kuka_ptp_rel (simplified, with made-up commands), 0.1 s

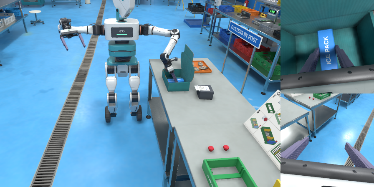R joints 107 89 -80 108 -73 62 -8, 515 -371 378, 71 40 -58, 49 -87 0, 128. L joints 95 56 -118 91 -111 84 130, 477 473 41, 0 47 -88, 100 0 0, 55. Torso joints 358. Base. Camera 2205 -39 972, -85 9 -52, 10 100 2

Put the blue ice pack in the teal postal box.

L: PTP_REL {A1 -0.82, A2 -0.42, A3 -0.11, A4 -0.56, A5 -0.32, A6 -0.58, A7 0.32}
L: GRIP(46.5)
